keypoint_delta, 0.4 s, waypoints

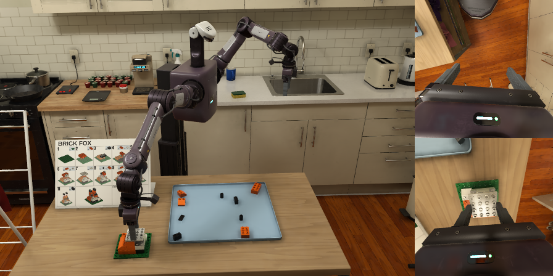R -283 906 1067, -1 100 -1, 4 -1 -100, 56. L 402 639 1841, 0 100 0, 30 0 95, 110. Base. Camera 993, -1 44 90, 100 2 0

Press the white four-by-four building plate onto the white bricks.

R500522501501499493500501512 L499500498501499501501500501 B500500500
